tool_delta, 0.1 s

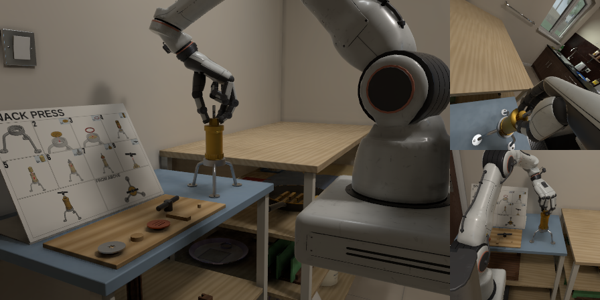R -35 99 1173, 0 100 2, 95 0 30, 21, tips 22 45 177, 35 86 177, 8 88 178, -15 61 79, -31 60 72. Base. Camera 324, 0 17 99, 100 0 0

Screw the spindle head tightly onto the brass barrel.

R501500501500499529485t501506499i499498500m500498499r500500500l501500500 B500500500
